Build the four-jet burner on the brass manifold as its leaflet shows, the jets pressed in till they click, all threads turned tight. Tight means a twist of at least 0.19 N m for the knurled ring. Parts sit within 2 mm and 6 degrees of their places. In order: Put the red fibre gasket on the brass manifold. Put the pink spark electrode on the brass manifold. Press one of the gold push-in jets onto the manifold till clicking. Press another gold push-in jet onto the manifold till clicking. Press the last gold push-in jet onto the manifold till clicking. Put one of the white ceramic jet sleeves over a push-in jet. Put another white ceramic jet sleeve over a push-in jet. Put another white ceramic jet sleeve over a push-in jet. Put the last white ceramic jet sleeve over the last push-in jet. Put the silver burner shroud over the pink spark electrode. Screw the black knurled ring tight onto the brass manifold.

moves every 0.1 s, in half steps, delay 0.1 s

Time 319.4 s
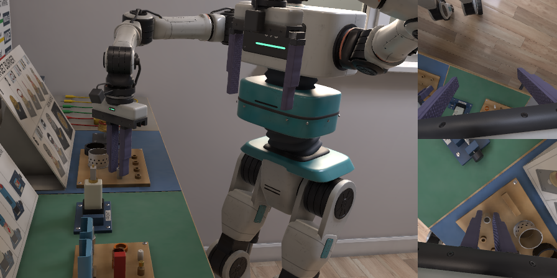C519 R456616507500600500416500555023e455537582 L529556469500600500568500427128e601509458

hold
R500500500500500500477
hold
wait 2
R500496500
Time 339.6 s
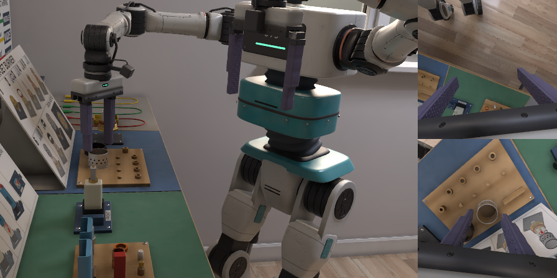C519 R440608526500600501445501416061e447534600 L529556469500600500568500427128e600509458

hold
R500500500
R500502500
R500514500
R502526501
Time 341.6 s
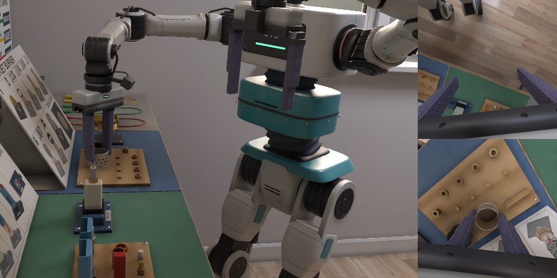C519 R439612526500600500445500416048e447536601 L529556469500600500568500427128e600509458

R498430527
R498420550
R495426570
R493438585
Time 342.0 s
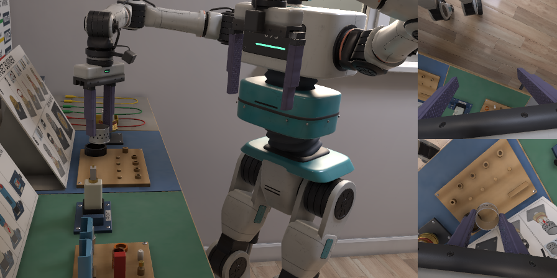C519 R438596536499600499446499416048e445528612 L529556469500600500568500427128e600509458

R494452595
R492464601
R492476605
R491486607
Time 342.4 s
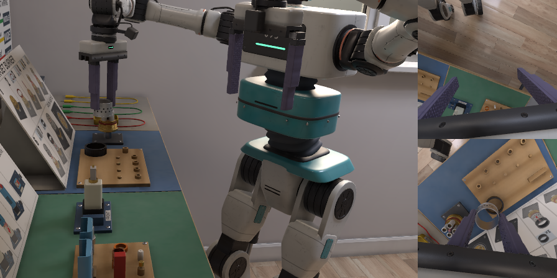C519 R437587558499600499446499416048e446527633 L529556469500600500568500427128e600509458

R491498607
R491510602
R495526577
R497536547
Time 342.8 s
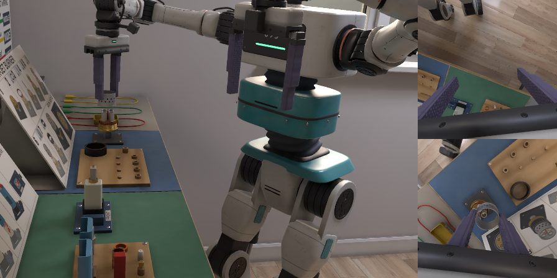C519 R435589579500600499445499416048e452530653 L529556469500600500568500427128e600509458

R498524522
R499508506
hold
R500500500
hold
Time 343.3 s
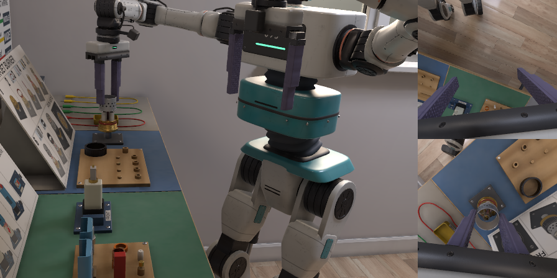C519 R434593582500600500446500416048e453532655 L529556469500600500568500427128e600509458

R500504500
R500508500
R500510500
R500508500
hold
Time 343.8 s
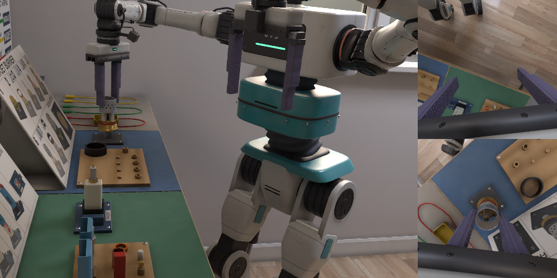C519 R434594582500600500445500416048e453532655 L529556469500600500568500427128e600509458

hold
hold
R500516500e499496497
R500530500
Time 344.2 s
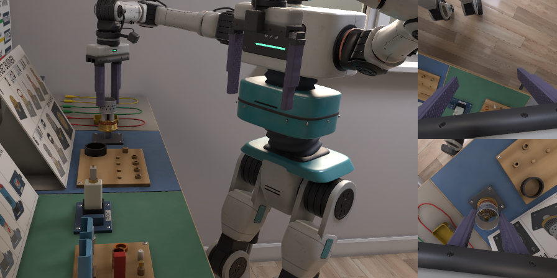C519 R434596582500600500445500416048e453532655 L529556469500600500568500427128e600509458

R500526500
R500518500
R498508499
R499504502
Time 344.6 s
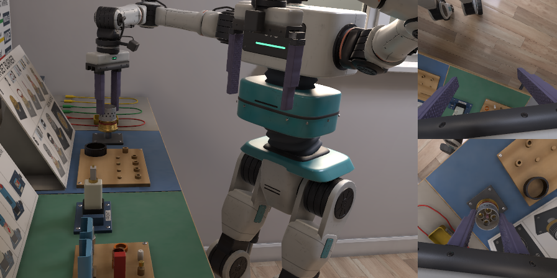C519 R434600582500600500445500416048e453533655 L529556469500600500568500427128e601509458

R500502500
R501502498
R503504499
hold
R502508501
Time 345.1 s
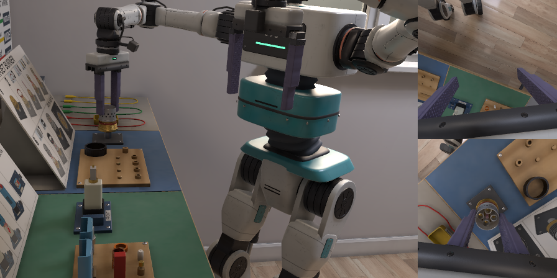C519 R434600582500600500446500416048e453533655 L529556469500600500568500427128e601509458

R502510501
R502512501
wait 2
R502506501
R502504501
R502502501
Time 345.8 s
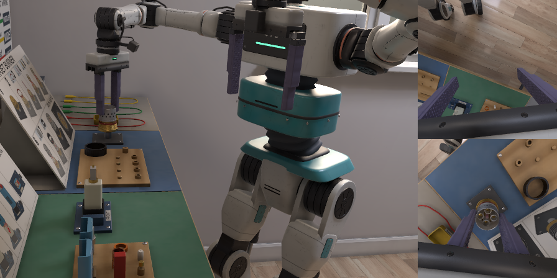C519 R434600582500600500445500416048e453533655 L529556469500600500568500427128e601509458

R503504502
R502506501
R500508500
hold
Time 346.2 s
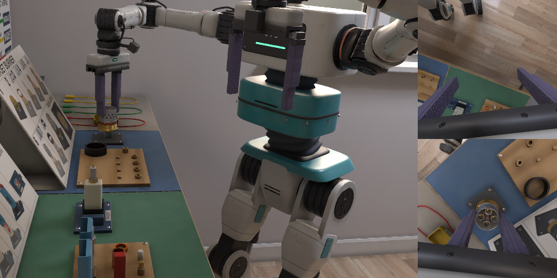C519 R435602582500600500446500416048e453533655 L529556469500600500568500427128e601509458

hold
R500500500
hold
R500500500500500500522
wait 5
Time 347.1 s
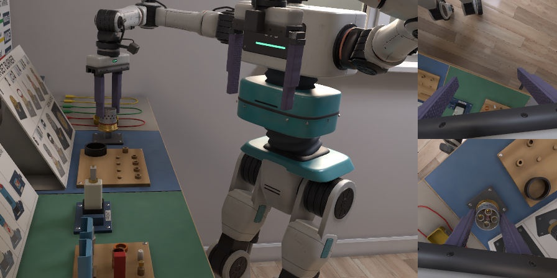C519 R435602582500600500445500416070e453533655 L529556469500600500568500427128e601509458

R500496500
R500482500500496500500
R500466496500488500500
R499458478500472500500
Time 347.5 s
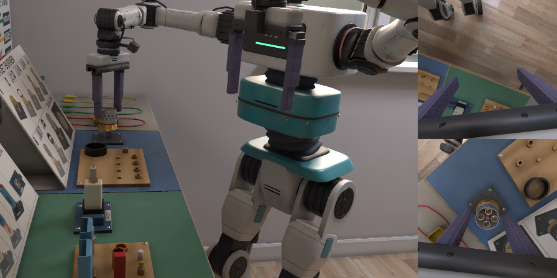C519 R435599582500600500448500415070e453532655 L529556469500600500568500427128e601509458

R497462458500456500500
R495474439500446500500
R495488427500440500500e475482429
R495504420500436500500
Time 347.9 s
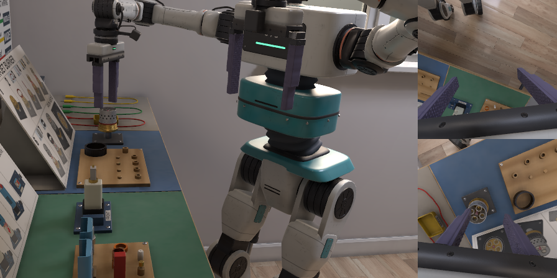C519 R434592572500600500481500402070e449529643 L529556469500600500568500427128e600509458

R495514420500434500500
R496528425500432500500
R497540432499434502500
R497552444499436502500
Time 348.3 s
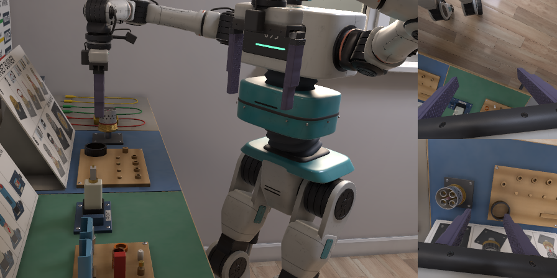C519 R433596554501600501531500405070e445530626 L529556469500600500568500427128e600509458

R497558456499440502500
R497552475499448502500
R499540490497458501500
R499522497497474501500
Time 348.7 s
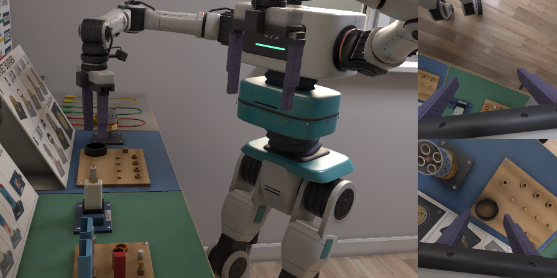C519 R433608546500600501568500427070e445535620 L529556469500600500568500427128e600509458

R500506500
R500500500500500500500
hold
hold
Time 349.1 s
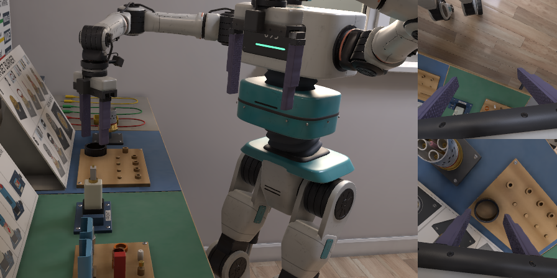C519 R433610546500600500574500432070e445535620 L529556469500600500568500427128e600509458

R502520504
R502538508
R500540507
R499530502
